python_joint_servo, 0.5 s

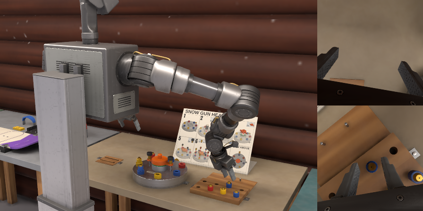R joints 65 54 -113 103 -32 -47 -38, 486 -395 75, 45 -15 -88, -31 -95 0, 40. L joints 83 39 -114 109 -51 -40 -28, 548 261 174, 47 0 -88, 0 -100 0, 110. Torso joints 925. Base. Camera -961 -1136 788, 76 60 -23, 62 -79 -1
right.servo_j([1.141, 0.936, -1.975, 1.805, -0.550, -0.827, -0.670])
right.gripper.move(0.040)
left.servo_j([1.440, 0.677, -1.991, 1.897, -0.893, -0.695, -0.491])
left.gripper.move(0.110)
torso.move(0.925)
base.move(0.000, 0.000, 0.000)

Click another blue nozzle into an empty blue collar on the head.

right.servo_j([1.069, 0.891, -1.995, 1.702, -0.422, -0.805, -0.747])
left.servo_j([1.440, 0.677, -1.991, 1.899, -0.893, -0.696, -0.490])
